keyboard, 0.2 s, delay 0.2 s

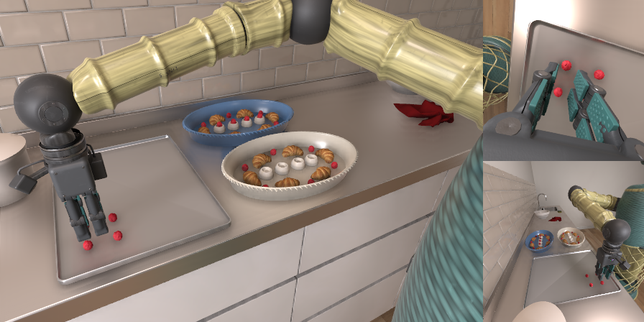R -274 411 447, 1 100 1, -46 0 89, 26. Base. Camera 475, 0 53 85, 100 -1 0

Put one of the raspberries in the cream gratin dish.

> f20
